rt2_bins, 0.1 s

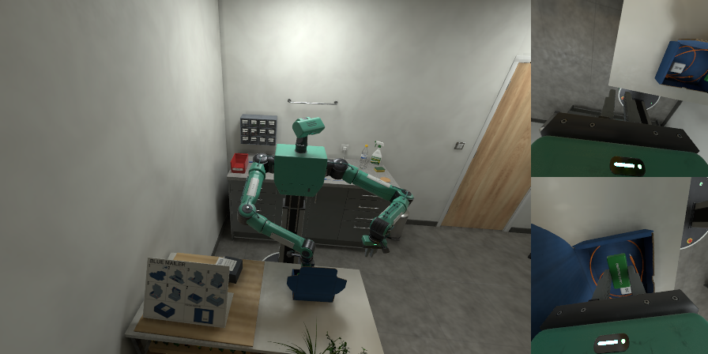R 574 56 986, -2 0 -100, -100 -5 2, 31. L 527 386 1142, -9 0 -100, 5 -100 0, 16. Base. Camera 1514 -89 2122, -87 -8 -49, -10 99 2

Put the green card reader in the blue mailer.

0 128 128 116 128 128 128 197 128 128 128 128 128 128 218 128 128 128
